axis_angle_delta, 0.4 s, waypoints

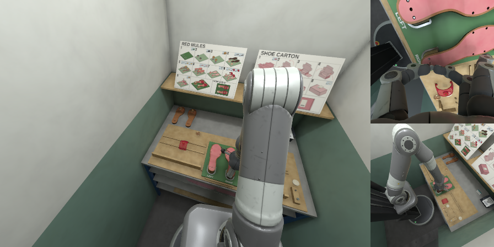R 430 -61 889, 0 0 -100, 88 -48 0, 5, tips 0 -16 158, 30 114 166, 0 12 160, -30 113 166. Base. Camera 19 168 1710, 67 10 -73, 15 -99 0

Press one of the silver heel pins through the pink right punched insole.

position: 0.0 0.1 0.7; rotation: -0.40 0.18 -0.90 0.4; gripper: 0.0; thumb: 0.0 0.1 -0.1; index: 0.0 0.5 -0.4; middle: 0.0 -0.4 -0.2; ring: 0.0 0.0 0.0
base: 0.0 0.0 -0.1
